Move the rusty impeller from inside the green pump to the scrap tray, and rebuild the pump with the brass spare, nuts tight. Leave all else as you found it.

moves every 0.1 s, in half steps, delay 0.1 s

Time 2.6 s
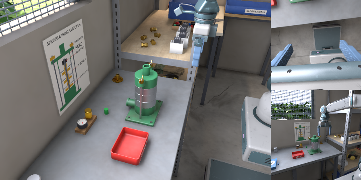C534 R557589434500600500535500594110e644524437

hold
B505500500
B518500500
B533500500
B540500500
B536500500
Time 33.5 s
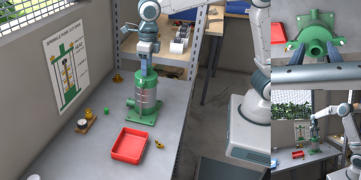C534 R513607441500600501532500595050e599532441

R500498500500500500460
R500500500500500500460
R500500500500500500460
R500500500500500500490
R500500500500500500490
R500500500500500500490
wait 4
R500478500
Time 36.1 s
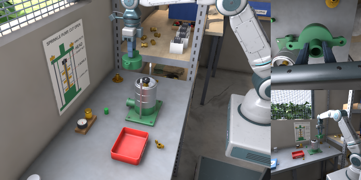C534 R498613480500600500531500595030e581543454

R499612506
R501610502
R500596500
R500578500
R500552500
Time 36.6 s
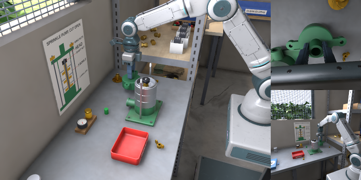C534 R498639481500600500531500595030e575547455

R502534499
R502514499
R500504500500500500520
R500504500
hold
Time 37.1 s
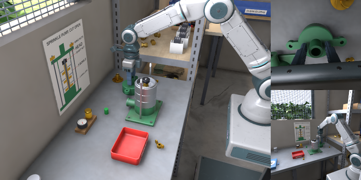C534 R498643481500600500531500595050e574549456

hold
hold
hold
R500480500
R500456500501504502500
R502428499501528502500
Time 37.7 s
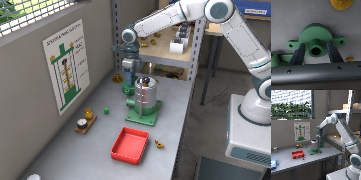C534 R498639481500600500532500595050e575547455

R504412495500556500500
R504406488500580500500
R506412482500594500497
R509420476500598500500
R510428470498600501500
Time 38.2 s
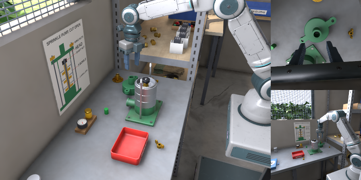C534 R499618478500600501584500554047e581542449

R513436464498600501500
R517442459498600501500
R518448453499600498500
R519454448499600498500
R520462441500602500497
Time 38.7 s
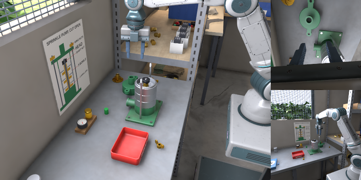C534 R503603467500600500595500469047e587538441

R522470437500602500500
R526478432500600500500
R527488429500600500500
R529502425500600500500
R527516427498596501500
